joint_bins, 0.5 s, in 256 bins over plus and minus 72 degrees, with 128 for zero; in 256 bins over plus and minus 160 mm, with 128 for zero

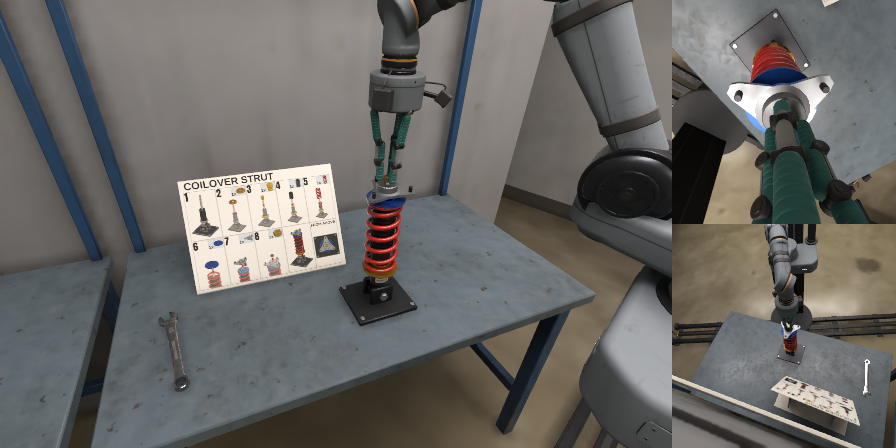R joints 16 -22 24 88 -23 80 -94, 592 -3 356, 2 0 -100, 98 -21 2, 18. Torso joints 797. Base. Camera 156 535 646, 64 -57 -52, -67 -74 0

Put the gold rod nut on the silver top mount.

119 141 127 130 129 127 208 27 128 128 128 128
